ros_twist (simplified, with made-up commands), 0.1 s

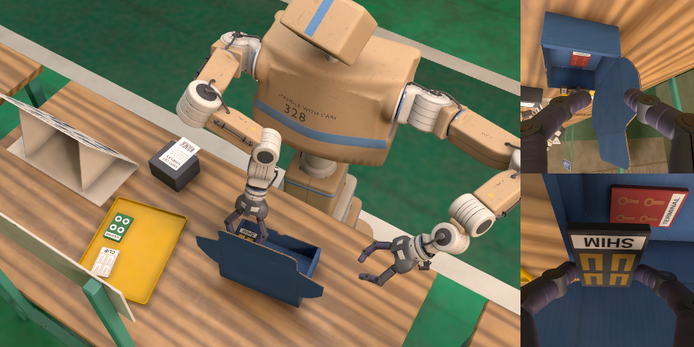R 439 -71 961, 53 0 -85, 0 100 0, 50, tips 0 -34 146, 0 32 146. L 435 260 1068, 24 -67 -71, 94 33 1, 29, tips 0 23 146, 0 -22 146. Base. Camera 1107 272 2333, -53 -23 -81, -40 92 0

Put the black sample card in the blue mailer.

right_twist: {linear: {x: 0.012, y: 0.129, z: -0.123}, angular: {x: 0.00, y: 0.00, z: 0.00}}
right_gripper: {position: 0.035}
right_thumb: {thumb_x: 0.000, thumb_y: 0.000, thumb_z: 0.000}
right_index: {index_x: 0.000, index_y: 0.000, index_z: 0.000}
left_twist: {linear: {x: 0.000, y: 0.000, z: 0.000}, angular: {x: 0.00, y: 0.00, z: 0.00}}
left_gripper: {position: 0.029}
left_thumb: {thumb_x: 0.000, thumb_y: 0.000, thumb_z: 0.000}
left_index: {index_x: 0.000, index_y: 0.000, index_z: 0.000}
cmd_vel: {linear: {x: 0.000, y: 0.000}, angular: {z: 0.00}}
